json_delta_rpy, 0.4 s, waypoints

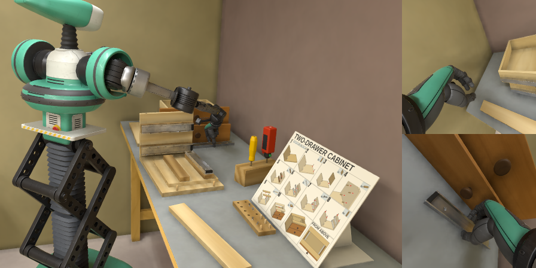R 619 -358 15, 16 -13 -98, 63 77 0, 19, tips 15 23 125, 15 71 125, 7 44 74, -10 40 66, -22 39 60. L 598 152 278, 26 -18 -95, -97 0 -26, 12, tips 16 -33 125, 24 -61 125, 7 -60 125, -10 -40 66, -21 -39 60. Base. Camera -1083 -1155 646, 85 43 -30, 47 -88 5

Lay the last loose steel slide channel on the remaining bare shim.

{"right": {"position": {"x": 0.2, "y": 0.0, "z": -0.5}, "grip": 0.02, "thumb": {"thumb_x": 2.0, "thumb_y": 23.0, "thumb_z": -7.0}, "index": {"index_x": 3.1, "index_y": -22.8, "index_z": -6.2}, "middle": {"middle_x": 0.0, "middle_y": 0.1, "middle_z": -4.8}, "ring": {"ring_x": 0.1, "ring_y": -0.1, "ring_z": -5.5}, "little": {"little_x": 1.1, "little_y": 1.0, "little_z": -4.3}}, "left": {"position": {"x": 0.1, "y": 0.0, "z": -0.3}, "thumb": {"thumb_x": -0.2, "thumb_y": 0.1, "thumb_z": 0.0}, "index": {"index_x": 0.1, "index_y": 0.4, "index_z": 0.5}, "middle": {"middle_x": 0.0, "middle_y": 0.1, "middle_z": 0.0}, "ring": {"ring_x": -0.3, "ring_y": -0.1, "ring_z": -0.6}, "little": {"little_x": 0.2, "little_y": 0.1, "little_z": 0.0}}, "base": {"forward": 0.0, "left": 0.2, "turn_left": 0.0}}
